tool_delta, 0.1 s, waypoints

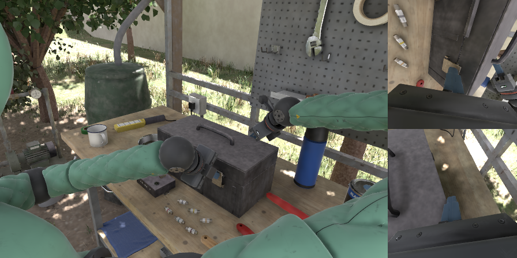R 226 427 838, -29 73 62, 79 -19 58, 0. L 75 466 654, 52 66 54, 46 -75 47, 0. Camera 602, 1 43 90, 100 -2 0

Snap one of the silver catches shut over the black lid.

R498496501501500501500 L501503501497500500500
